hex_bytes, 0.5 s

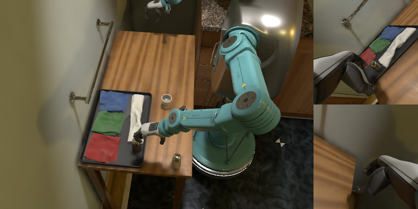R -27 985 1331, -13 99 6, -88 -14 45, 45, tips 15 16 124, 21 77 125, 4 77 125. L -22 963 534, 0 100 0, 98 0 -20, 68, tips 15 -5 124, 21 -89 125, 4 -89 125. Base. Camera 1107, 0 81 59, 100 0 0

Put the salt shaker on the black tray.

80080080080080080087280080080080080080080080080077DB5E8588017FE70D46A800800800800800800800800800800800800
